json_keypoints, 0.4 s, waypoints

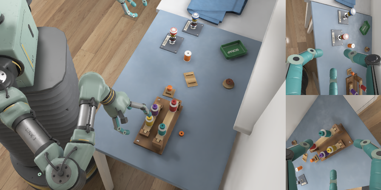R 458 -274 190, 53 -9 -84, -83 14 -54, 100, tips 0 -58 147, 50 29 147, -50 29 146. L 521 248 229, 55 1 -84, 84 -1 55, 54, tips 0 35 147, 30 -17 147, -30 -18 147. Camera 431 -798 1184, 6 53 -85, 99 -11 0
{"right": {"points": [394.3, -263.2, 291.3, 508.1, -281.7, 222.7, 408.5, -265.4, 157.9], "thumb": [0.0, -58.0, 146.9], "index": [50.2, 29.2, 147.0], "middle": [-50.2, 28.8, 146.4]}, "left": {"points": [454.6, 247.6, 329.4, 551.5, 247.9, 249.5, 489.5, 248.5, 208.8], "thumb": [0.0, 35.0, 146.7], "index": [30.3, -17.4, 146.6], "middle": [-30.5, -17.8, 147.1]}}

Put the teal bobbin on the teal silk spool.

{"done": true}
